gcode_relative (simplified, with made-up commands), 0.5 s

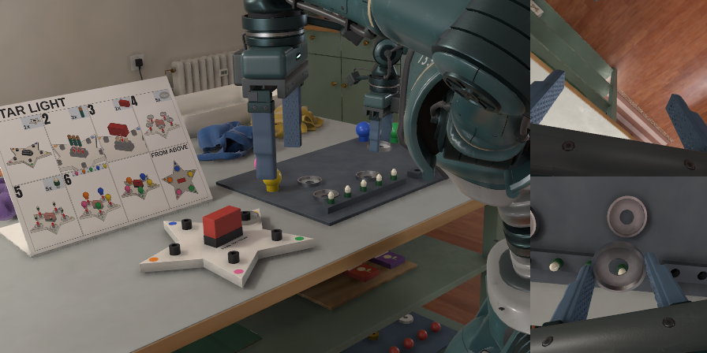R 250 -495 104, 7 -2 -100, -27 -96 1, 54. L 268 318 329, 0 0 -100, 0 100 0, 110. Base. Camera 71 1070 562, 26 -91 -32, -96 -26 -5

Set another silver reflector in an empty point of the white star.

T1 G91 G1 X42.9 Y111.4 Z0.6 A-0.6 B-2.8 C0.0 S44.5
